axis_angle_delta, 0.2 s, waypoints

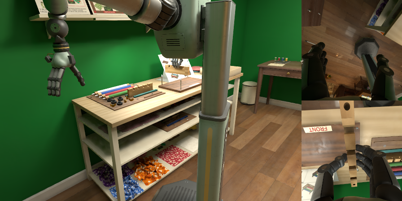R 303 -646 214, 3 6 -100, 34 94 7, 16, tips 0 -18 145, 23 16 147, 0 16 147, -23 16 147. L 427 367 294, 0 0 -100, 0 -100 0, 126, tips 0 76 145, 23 -74 147, 0 -74 147, -23 -74 147. Base. Camera -246 910 503, 44 -83 -34, -89 -45 -5

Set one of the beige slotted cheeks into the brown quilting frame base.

right position: -0.2 -0.7 -0.2; rotation: -0.15 -0.21 -0.97 1.2; gripper: 0.2; thumb: 0.0 2.0 -0.9; index: 0.0 -1.1 -0.4; middle: 0.0 -1.1 -0.4; ring: 0.0 -1.1 -0.4
left position: 0.0 0.0 0.0; rotation: -0.95 -0.29 0.07 0.1
